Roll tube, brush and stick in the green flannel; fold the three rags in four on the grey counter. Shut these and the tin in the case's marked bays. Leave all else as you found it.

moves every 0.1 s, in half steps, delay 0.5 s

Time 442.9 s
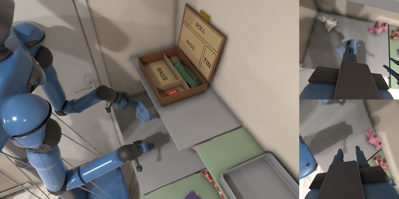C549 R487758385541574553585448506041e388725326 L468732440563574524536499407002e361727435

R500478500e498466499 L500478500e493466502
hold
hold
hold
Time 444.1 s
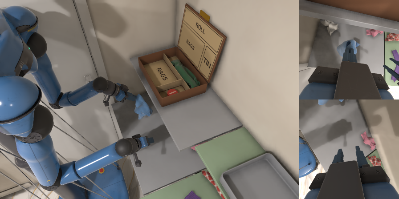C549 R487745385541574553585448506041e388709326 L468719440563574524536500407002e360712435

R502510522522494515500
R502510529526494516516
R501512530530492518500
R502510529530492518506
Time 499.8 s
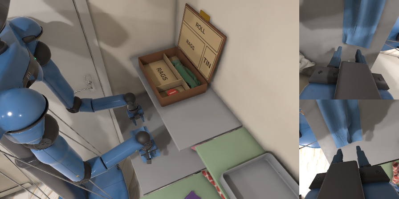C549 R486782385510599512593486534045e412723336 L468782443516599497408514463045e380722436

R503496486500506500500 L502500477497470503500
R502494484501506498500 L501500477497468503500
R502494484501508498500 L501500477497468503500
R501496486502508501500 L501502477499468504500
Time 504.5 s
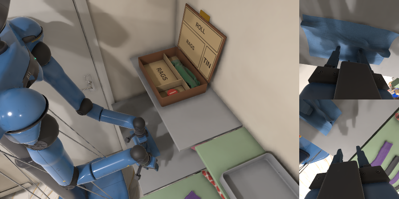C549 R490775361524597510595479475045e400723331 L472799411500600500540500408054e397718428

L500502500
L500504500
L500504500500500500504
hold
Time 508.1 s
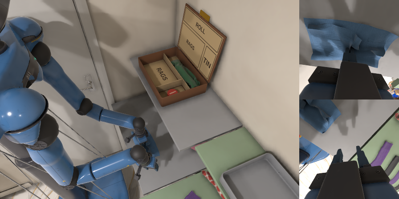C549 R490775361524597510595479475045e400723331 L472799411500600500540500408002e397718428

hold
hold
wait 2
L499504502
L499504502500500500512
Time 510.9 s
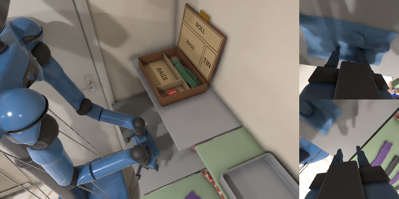C549 R490775361524597510595479475045e400723331 L472798411500600500539500408054e397718428

L479498492
L489500496
hold
hold
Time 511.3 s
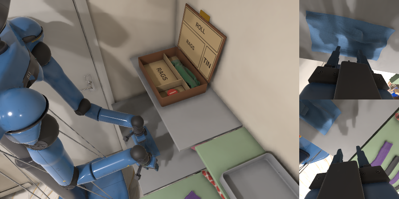C549 R490775361524597510595479475045e400723331 L470794410500600500540500408054e394719428

L496504499
L492508499
L490514498498500499500
L490516498
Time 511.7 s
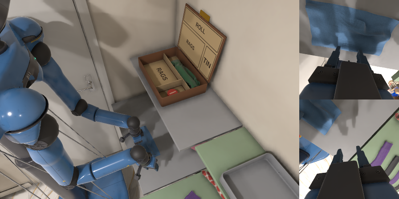C549 R490775361524597510595479475045e400723331 L465793409500600500540500408054e389721429

L494516500
L498516499
L501512498
L498508499
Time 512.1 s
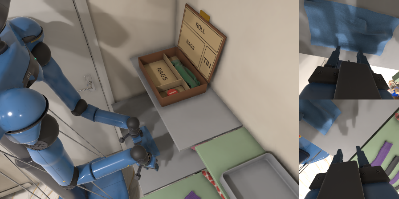C549 R490775361524597510595479475045e400723331 L464794408499600500540500408054e389721429

hold
hold
L500500500
hold
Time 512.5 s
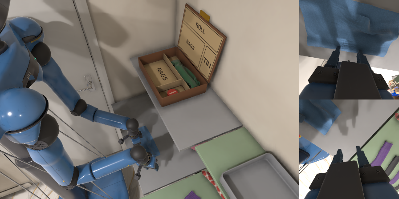C549 R490775361524597510595479475045e400723331 L463798408500600499540500408054e388721429

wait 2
L500502500500500500490
L500502500500500500490
L500500500500500500490
L500500500
L500502500
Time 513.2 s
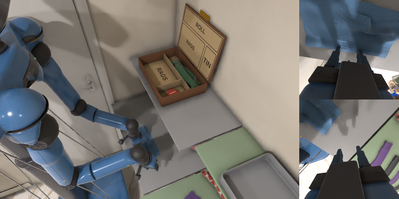C549 R490775361524597510595479475045e400723331 L463799408500600499540500408054e388721429

hold
L500502500500500500493
hold
hold
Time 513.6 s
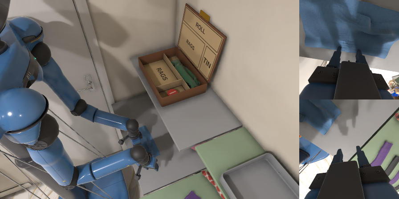C549 R490775361524597510595479475045e400723331 L463799408500600499540500408044e388721429

hold
L500504500500500500492
hold
L497502501
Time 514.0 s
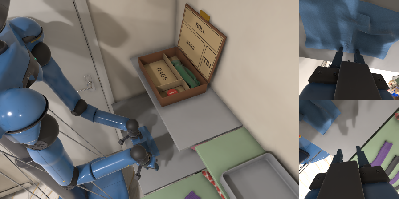C549 R490775361524597510595479475045e400723331 L463799408500600500540500408037e388721429

hold
L500502500500500500493
L498504499
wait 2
L498502499499500502491
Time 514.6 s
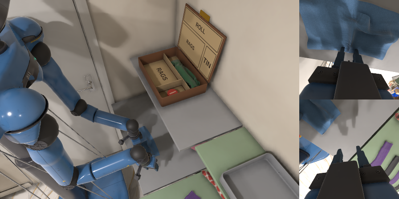C549 R490775361524597510595479475045e400723331 L463799408500600500540500408029e388721429

L498502499499500502490
hold
L499504502500500500503
L499504502500500500494
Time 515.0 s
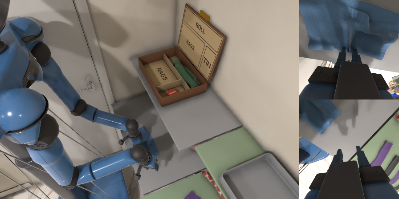C549 R490775361524597510595479475045e400723331 L463799408500600500540500408023e388721429

L499504502500500500494
L500504500500500500494
L497504501499500502492
L497504501499500502492
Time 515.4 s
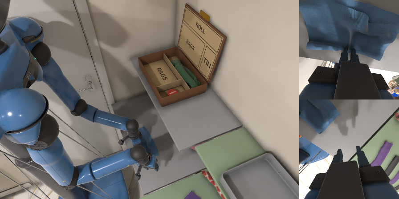C549 R490775361524597510595479475045e400723331 L463799408500600500540500408013e388721429

hold
hold
hold
hold
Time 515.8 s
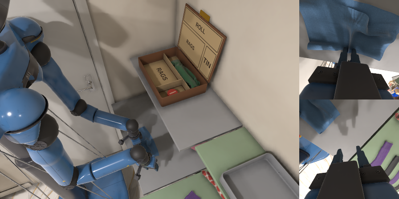C549 R490775361524597510595479475045e400723331 L463799408500600500540499408016e388721429

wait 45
L500494500500500500519
L499486502502500501495
L502476501
L504466501
L507464503500500500482
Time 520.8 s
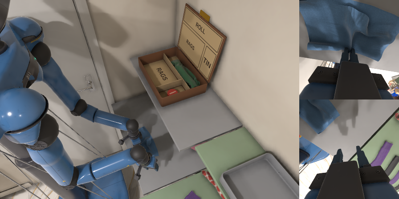C549 R490775361524597510595479475045e400723331 L463799408500600499540499408009e388721429

L509464504
L509472504
L506486502
hold
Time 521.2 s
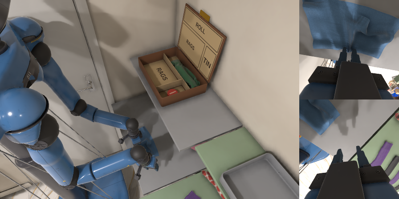C549 R490775361524597510595479475045e400723331 L463795408500600500540500408025e388721429

hold
L499498513500500500511
L499498525498502499531
L499498536
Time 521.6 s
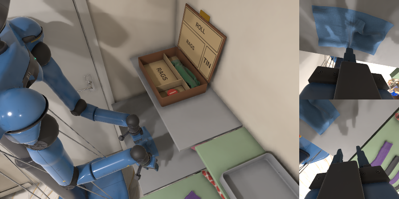C549 R490775361524597510595479475045e400723331 L465789409500600500540500409000e388721429

L502498546498502499540
L500498549498504499531
L499500551498504499518
L499502551
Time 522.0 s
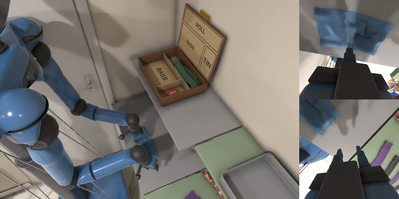C549 R490775361524597510595479475045e400723331 L465788411500600500540500408000e388721429

L501504554501502498500
L501508552
L501514548498502499500
L501518535
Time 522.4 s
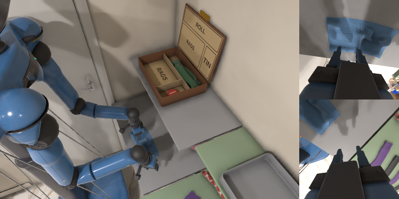C549 R490775361524597510595479475045e400723331 L465788421500600498538498407052e386721432

L501520520500500500503
L501520509
L500518504
L500512500
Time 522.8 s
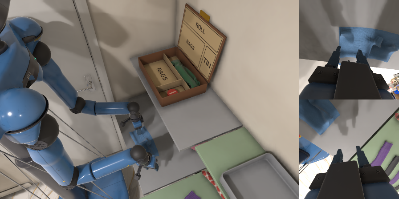C549 R490775361524597510595479475045e400723331 L465789432501600497537497407052e385722434

hold
hold
hold
hold
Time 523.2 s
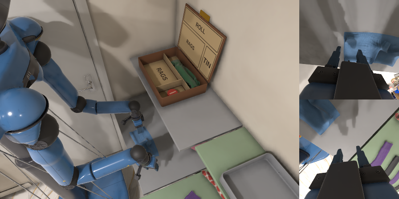C549 R490775361524597510595479475045e400723331 L466794437501600497536497407052e386721435

hold
L500500500500498500497
L498502499500494500494
L499504497500490500500
L500508496500488500493
L500510496500488500500
L499512497500492500500
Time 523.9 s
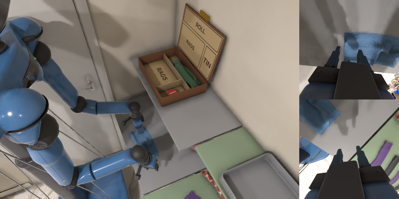C549 R490775361524597510595479475045e400723331 L466795436501600497536497407055e386721435

L498512499500494500500
L498510499
hold
hold
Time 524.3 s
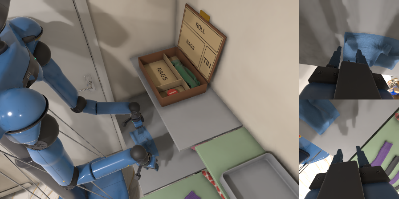C549 R490775361524597510595479475045e400723331 L465796436501600497542497409048e386721435

hold
L500500500
L500502500
L501502498500500500494
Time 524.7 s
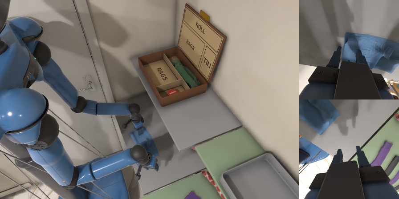C549 R490775361524597510595479475045e400723331 L465799436501600497547497412048e387721435

L501500496
L502500494500500500487
L503500493
L503500493500500500490
L502500494500500500492
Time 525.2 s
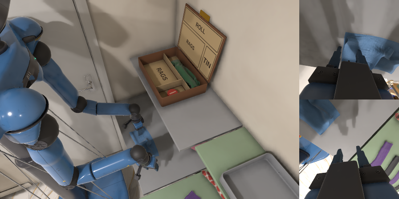C549 R490775361524597510595479475045e400723331 L465799436501600497547497412048e387721435

L504502495500500500490
L504502495500500500494
L503504493500500500490
L503504493
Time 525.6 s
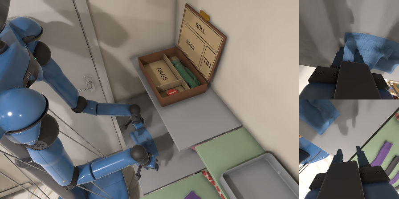C549 R490775361524597510595479475045e400723331 L466799434501600497547497412034e387721435

L503502493500500500493
L506504490500500500493
L505504491
hold
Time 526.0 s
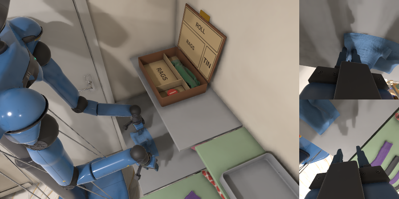C549 R490775361524597510595479475045e400723331 L467799433501600497547497412014e388721434

hold
L498504499497500501490
hold
L498504499500500500500
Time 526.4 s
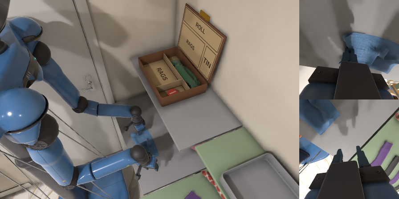C549 R490775361524597510595479475045e400723331 L468799431502600497547497412005e389721434

hold
hold
hold
R500496500 L498500499
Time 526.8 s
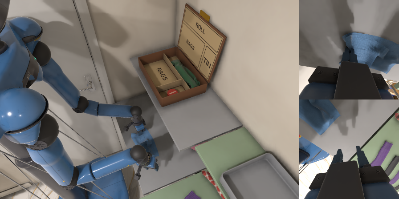C549 R490775361524597510595479475045e400723331 L468799431501600496547496412005e390721434

R500482500e500484500 L498488499e502482501
R500466500e500464500 L500468500e502464501
R500454500e500456500 L500452500e502456501
R498448499e502458501 L500448500e498458499
R500452500e500460500 L500454500e500460500
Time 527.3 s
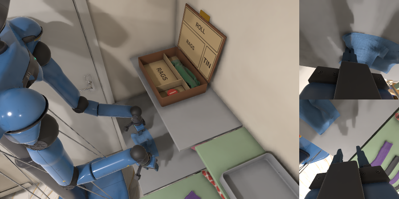C549 R490775361524597510595479475045e400723331 L468799431502600497547496412004e389721434

R500458500e500460500 L500458500e500460500
R500462500e500460500 L500462500e500460500
R500472500e498460499 L500472500e504460500
Re500476500 Le504474500
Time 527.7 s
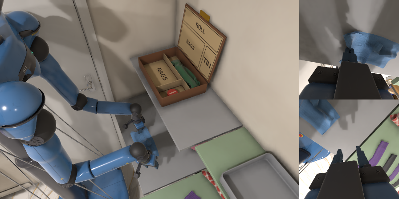C549 R490766361524597510595479475045e400717331 L468791431501600497547496412004e389715434

hold
hold
hold
hold
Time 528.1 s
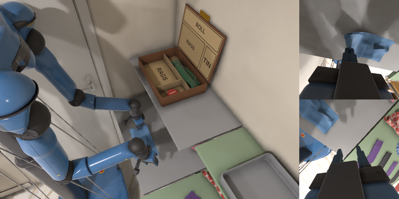C549 R490757361524597510595479475045e400708331 L468782431501600497547496412004e389706434

L492486505502500501535
L485472511502502501521
L478460517
L472452521502504501507
L467450524504504501500
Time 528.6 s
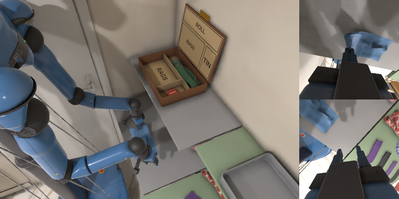C549 R490757361524597510595479475045e400705331 L468782431501600497547496412004e390702434

L467450524504504501486
L467450524504504501500
L467452524501504503500
L465454525501504503500
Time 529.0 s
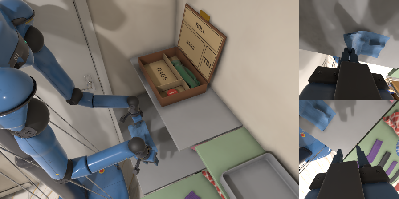C549 R490757361524597510595479475045e400705331 L465776433501600497546497411016e385703434

L463454524502504501500
L461456523500504500500
L460456525500504500500
L461460528500506500500
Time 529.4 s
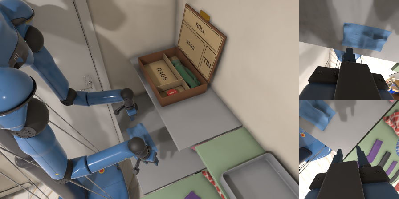C549 R490757361524597510595479475045e400704331 L458765438501600500543499410000e377704435

L461466528
L463472529501504503500
L468478528
L474484522
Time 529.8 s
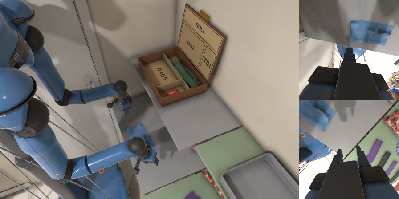C549 R490757361524597510595479475045e400704331 L450755444500600500540500409000e370705434

L482490514
L493494508500502500500
hold
L500500500500500500500
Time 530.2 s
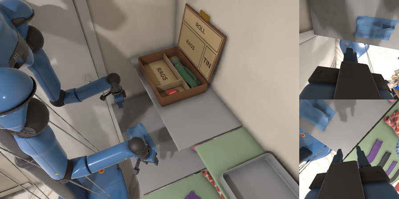C549 R490757361524597510595479475045e400704331 L441747450500600500537500407000e364705433

hold
hold
L506520496500498500510
L514544492500496500526
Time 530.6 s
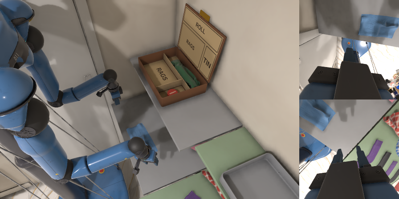C549 R490756361524597510595479475045e400704331 L437745453500600500536500407000e362705432

L524562488498496499500
L532576484498496499540
L535580481499494497500
L536580480499494497515
L541578477498494499500
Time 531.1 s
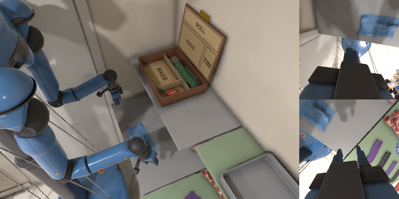C549 R490756361524597510595479475045e400704331 L438746453500600500537500407000e362705432

L544574476498494499503
L546572475499492497500
L544572476499492497500
L534568483
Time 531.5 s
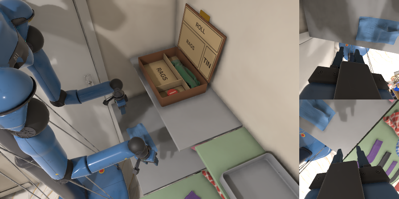C549 R490757361524597510595479475045e400705331 L444762450500600499540499408040e365705434

L524562488498498499500
L513548494
L507532498
L503516499
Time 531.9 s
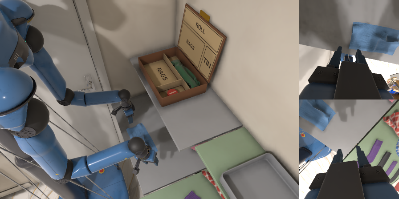C549 R490756361524597510595479475045e400704331 L453780445501600498545498411046e375705435

hold
hold
hold
L498504499
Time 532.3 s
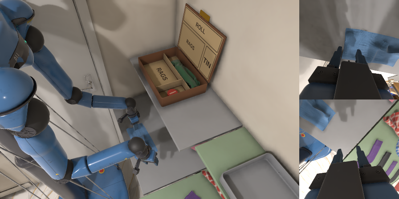C549 R490757361524597510595479475045e400704331 L459793442501600497547497412046e385703436

L501508498
L501510498
L501508498
L501508498
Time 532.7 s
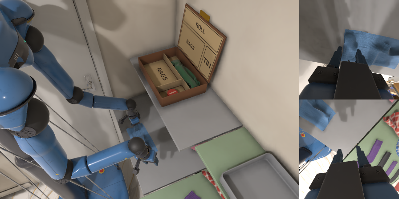C549 R490757361524597510595479475045e400704331 L460796442501600497547497412046e387703436

L501508498
hold
L500502500
hold
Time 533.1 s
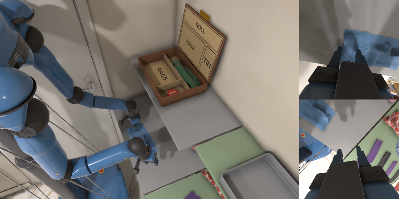C549 R490757361524597510595479475045e400704331 L459797441501600497547497412046e387703436

L500500500498498499500
hold
L500498500500500500500
hold
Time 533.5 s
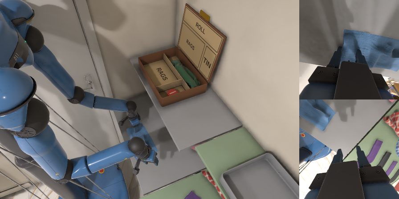C549 R490757361524597510595479475045e400704331 L459799441501600497547497412046e388703436

L498502499
L498504499500500500494
L501502498
L504500495500500500488
